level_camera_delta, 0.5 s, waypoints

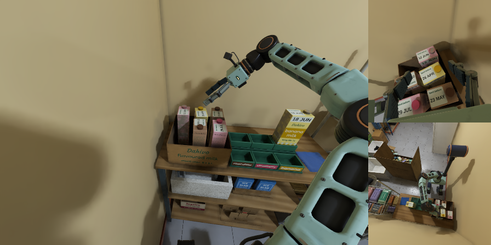R 112 261 575, -68 72 16, 24 1 97, 104. Base. Head 4 35. Camera 552, 0 58 81, 100 0 0

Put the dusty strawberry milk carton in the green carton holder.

R419566513500484500500
